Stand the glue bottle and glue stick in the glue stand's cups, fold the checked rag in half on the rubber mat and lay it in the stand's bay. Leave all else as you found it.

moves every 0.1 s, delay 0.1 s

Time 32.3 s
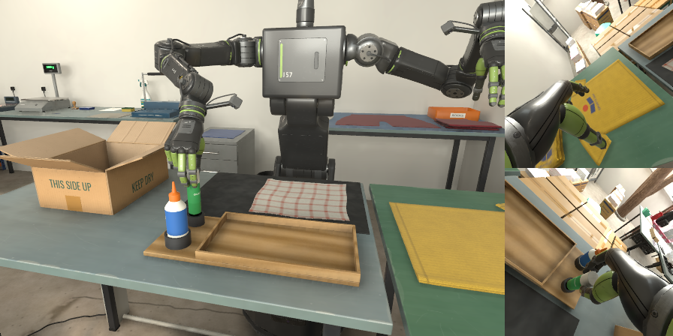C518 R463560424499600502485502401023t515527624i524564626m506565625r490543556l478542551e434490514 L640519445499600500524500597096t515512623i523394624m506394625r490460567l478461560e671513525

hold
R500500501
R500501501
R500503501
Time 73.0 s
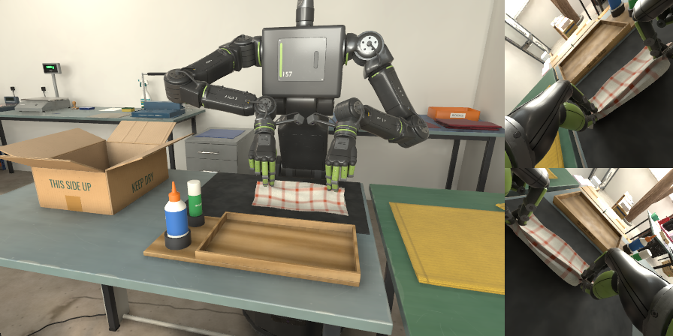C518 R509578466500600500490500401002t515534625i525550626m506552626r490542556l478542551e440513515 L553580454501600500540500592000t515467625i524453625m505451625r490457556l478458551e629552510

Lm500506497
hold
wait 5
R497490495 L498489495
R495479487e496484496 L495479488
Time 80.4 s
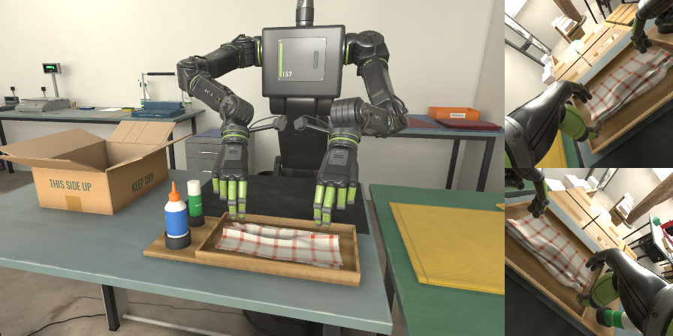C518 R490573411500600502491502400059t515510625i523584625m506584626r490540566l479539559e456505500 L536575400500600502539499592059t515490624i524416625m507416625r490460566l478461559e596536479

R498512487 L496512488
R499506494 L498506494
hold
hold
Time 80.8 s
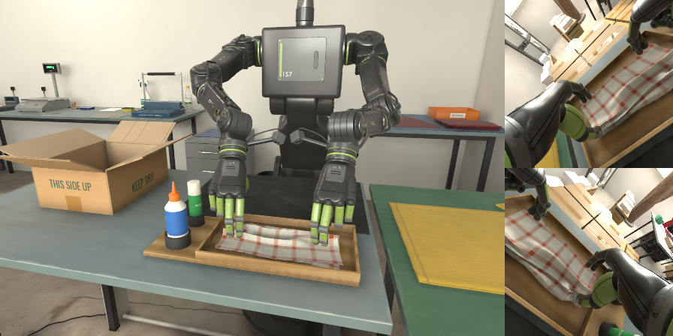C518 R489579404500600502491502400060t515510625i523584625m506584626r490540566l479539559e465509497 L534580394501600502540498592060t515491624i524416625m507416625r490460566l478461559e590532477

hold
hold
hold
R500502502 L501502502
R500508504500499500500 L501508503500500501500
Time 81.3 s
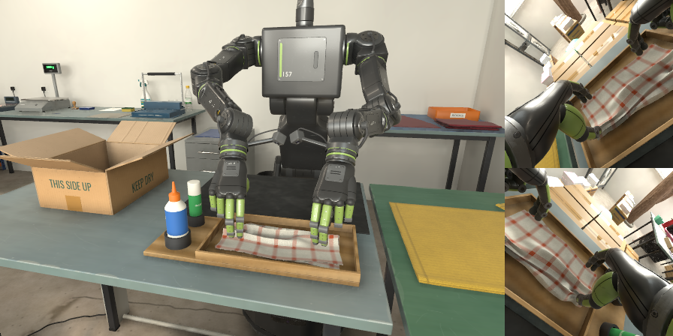C518 R489579404500600502491502400060t515510625i523584625m506584626r490540566l479539559e465509497 L534580394501600502539498592060t515491624i524416625m507416625r490460566l478461559e590532477

R500512504 L500512503
R500512503 L500513502
R501510502 L500510501
R501505502 L500506501
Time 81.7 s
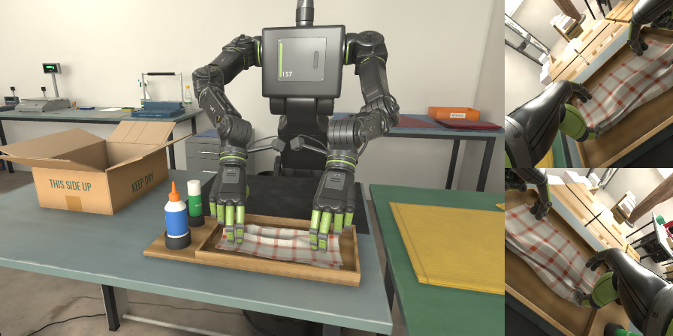C518 R489584405500600502491502400060t515510625i523584625m506584626r490540566l479539559e466512498 L534585395500600502539498592060t515491624i524416625m507416625r490460566l478461559e589533478

R501502502 L500502501
L500501502
R500502503 L500502501
L500502501
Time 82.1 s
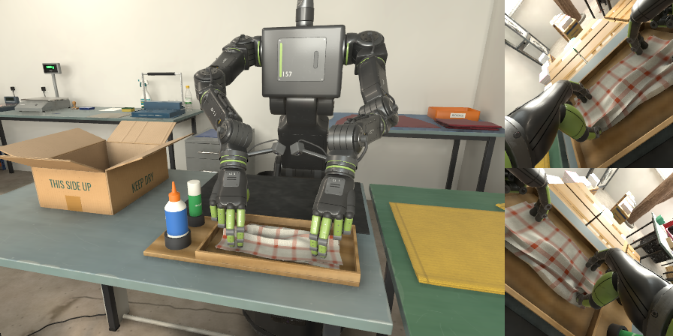C518 R489585405500600501491501400060t515510625i523584625m506584625r490540566l479539559e467512498 L534587395500600502540498592060t515491624i524416625m507416625r490460566l478461559e589533478

L500502501
Li500500501
R500502502i501501500
Rm500501500 Lm500498501
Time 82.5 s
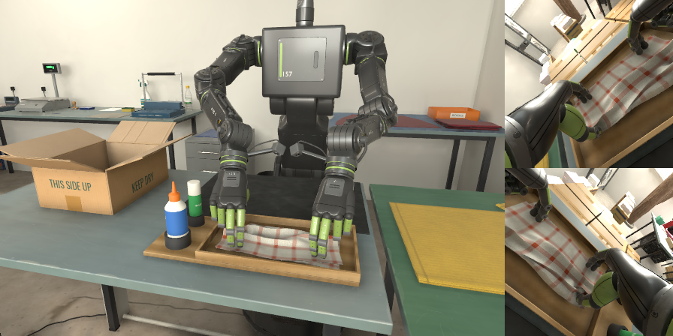C518 R489585405500600501491501400060t515510625i523584625m506584625r490540566l479539559e467513498 L534587395500600501540499592060t515491624i523416626m506417625r490460566l478461559e588533478

L501502502
Li501499500
Rm500502501
R500502504502500499500t500488500i501514500m500515501 L502502503t500511500i501486499m500485500
R501502507504500499500t500485500i501518500m500521500 L503502505502500499500t500514501i500480499m500479500
R500503509504500500500i501520498m500522499 L504502507t500512500i500479497m499478499
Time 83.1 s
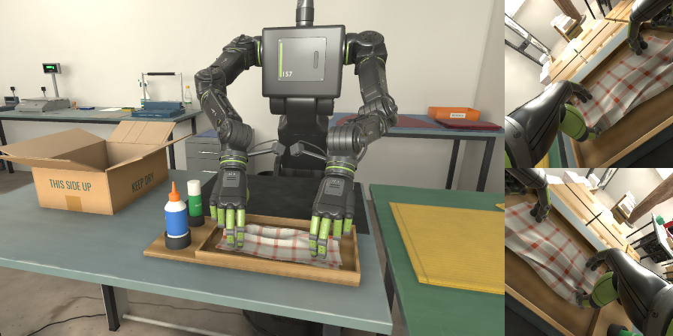C518 R489585405501600501491501400065t515507625i524586626m506586625r490540566l479539559e467513498 L534587395500600501540499592065t515493624i524414626m506414625r490460566l478461559e589534478

R500503509i500513498m500517499 L503503508i500492499m499485499
R500502508 L503503506i500502500
Ri499498501 L502502504i500506502m500497500
Ri499493502m501500500 Lm500501501
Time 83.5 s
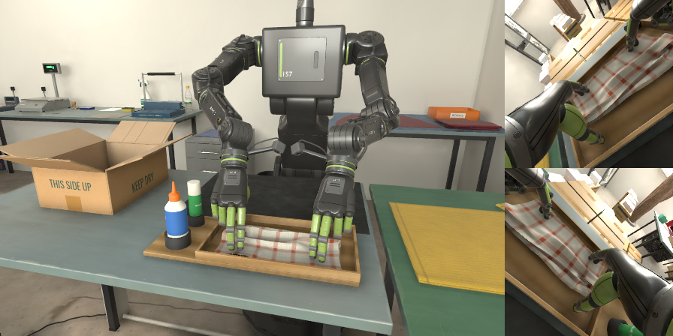C518 R489585408500600503491503400096t515494624i525608623m506609624r490540566l479539559e465512498 L535587397500600501540499592096t515505624i524397625m506392624r490460566l478461559e591536480

R499502502i499492502m501498501 Lm500503501
Rm501496501 Li500503500m501505501
R500502503i500497500m500495501 L501503502m501506501
Ri500498500m500493501 Lm501507501
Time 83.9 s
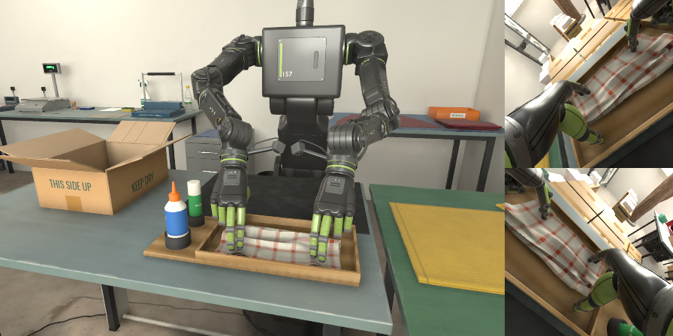C518 R489585407500600503491503400095t515494625i524600625m507607624r490540566l479539559e465512498 L535587397500600501540499592094t515505624i524400625m506393624r490460566l478461559e591536480

Ri500498500m500492501 Lm500508501
Rm500491502 Lm500509501
Rm500492502 Lm500509501
Rm500492502 Lm500508502
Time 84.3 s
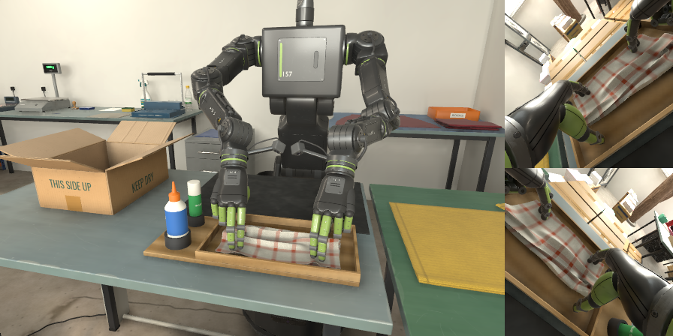C518 R489585407500600503492503400092t515494625i523598625m507604624r490540566l479539559e465512498 L535587397500600501540499592091t515505624i524401625m506397624r490460566l478461559e591536480

Ri500501500m500492501 Li500499500m500507502
Lm500507502
hold
hold
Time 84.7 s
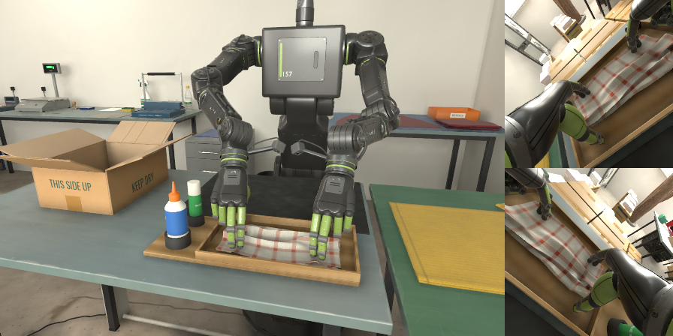C518 R489585407500600503492503400090t515494624i524599625m507599625r490540566l479539559e465512498 L535587397500600501540499592090t515505624i524401625m506400625r490460566l478461559e591536480

hold
Rt500505500i500495500m500493500 Lt500495500i500506500m500507500
R500503506m500494500 L503503505m500505499
R500502508m500496500 L504503507m500504500
R500502510t500503500i500498500m500497500r500500499 L505503508t500492501i500504501m500504501r500500499
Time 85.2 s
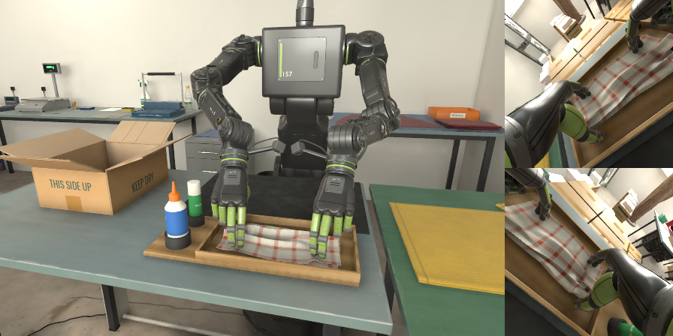C518 R489585408501600503492503400082t515499625i523595625m507595625r490540566l479539559e464512498 L535587398500600501540499592081t515501624i524406625m506404625r490460566l478461559e591536480

R500501510t500509501i500495501m500493501r500500497l500500498 L504502508t500499500i500500501m500502501r499500500
R500501509t500500499i500499500m500498501r499500500l501500500 L504503508t500501500i500499500m500503500r500500501
R500501508t500498500r500500501l500500501 L504503508m500504500r500500501
R500502506i500502500
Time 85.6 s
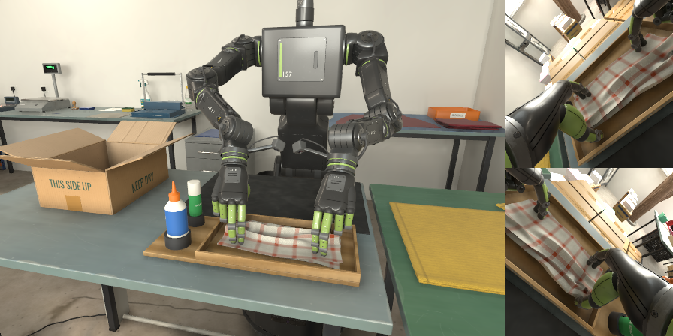C518 R489585411501600504492504400075t515503625i524593626m507593625r490540565l479539559e461512500 L536587400500600501540499592079t515499624i524407626m506404625r490460566l478461559e593538481

Rt500498500m499500501 Lm500504501
Lm500504501
hold
Lm500505501
hold
R499500503t500506500i500495500m500494500 L502501502t500494500i500506500m500508500
R499492503t500512500i500489500m500488500 L502492503t500488500i500512500m500513500
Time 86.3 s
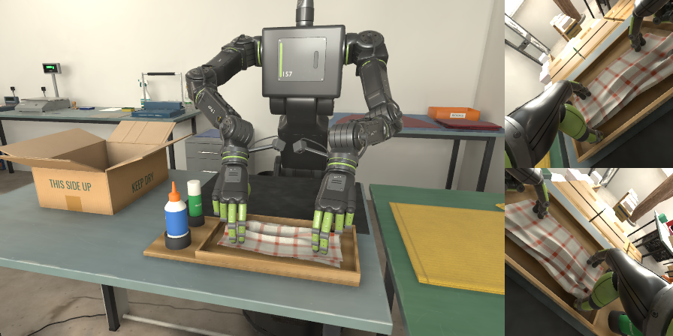C518 R490584411500600504492504400080t515500624i524594626m506595625r490540566l478539560e460512500 L536587401500600501540499592079t515500624i524406625m507406625r490460566l478461559e594539482

R500483502 L501483502t500488500i500512500m500512500
R503483502499501500500t500511500i500490500m500488500 L498481499500500500500t500489500i500512500m500511500
R504491504497501500500t500502500i500499500m500498500 L496486498499500500500t500497500i500505500m500505500
R503497504t501514498i500493499m500493498r500500498l501500498 L497493498t500497500i500504500m500504500
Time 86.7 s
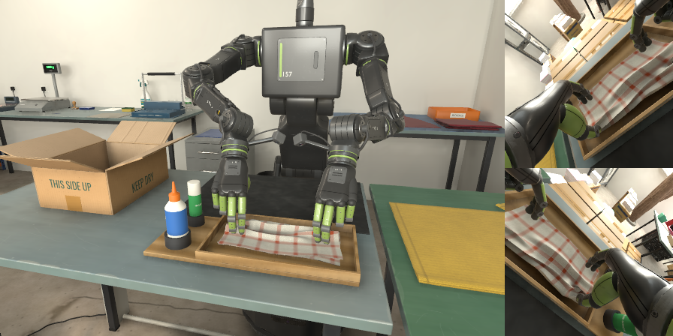C518 R490580412500600504491504400056t515512625i523583626m506582626r490540566l478539560e458510500 L536582400501600502540498592053t515488624i524420625m507420625r490460566l478461559e595538481

R501499502499500500500t500503500i500495500m500496500r499500500l501500500 Lt500497500
Rt500502500 Lt500494499i500504499m500503499r500500499
Rt501510498i500494499m500494499r500500499l500500499 Lt501480496i499511498m500510497r500500497l501499498
Rt500499500i500499500m501500500r501500500l500500501 Lt500499500i500499500m500499500r500500499l501500500
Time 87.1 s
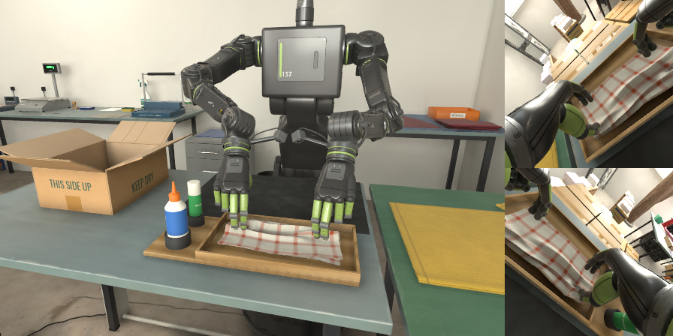C518 R491580412500600502491502400043t515518624i523577626m506576625r490540566l479539560e457510501 L535581400501600502539498592044t515483624i524424625m506424625r490460566l478461559e594537480

Ri500501500m500501500l500500501 L500499502t500505501i500496501m500497501r500500501
Rm500503501r500500501l500500501
Ll500500501
L500500501
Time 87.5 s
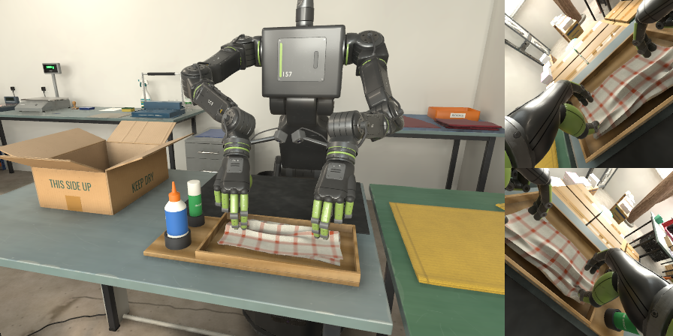C518 R491580412500600502491502400043t515518624i524576625m506576625r491540566l479539560e457510501 L535581400501600502539498592042t515482624i524424625m507424625r490460566l479461559e594537480

R501502502499500501500 L500505503498501500500
R501507502497500501500 L500510504497501501500
R502511502 L501512503
R500511502 L501512502
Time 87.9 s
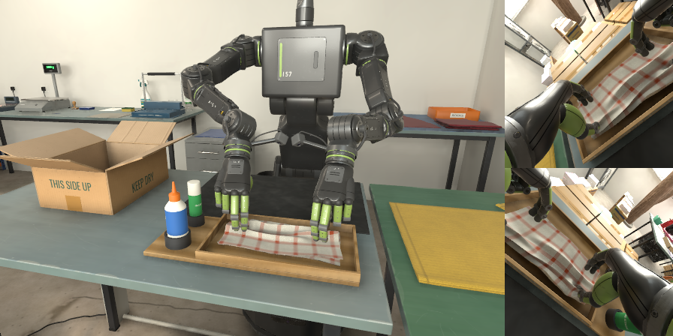C518 R491581412499600500491500400044t515518624i524576625m506576625r490540566l479539560e457511501 L535583400500600499540500592044t515483624i524424625m507424625r490460566l479461560e595538482

R500507501 L500509501
R500504501 L500504501
R500502501 L500503501
R500502501 Lt500499500
